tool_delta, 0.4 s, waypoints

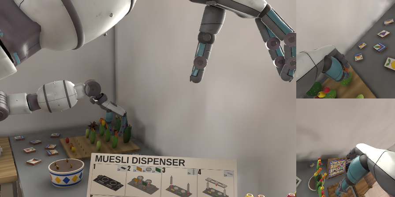R 153 69 550, 10 99 -3, 95 -10 -28, 119, tips 21 -14 152, 30 130 154, 6 130 155. L -155 512 1590, -2 100 5, -99 -2 -17, 10, tips 21 -43 154, 34 -73 155, 9 -74 154. Camera 629, 0 21 98, 100 -1 0

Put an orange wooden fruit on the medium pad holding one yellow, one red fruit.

R500500500t500500500i500500500m500500500 L500500496500500500509t500505500i500493500m500493500
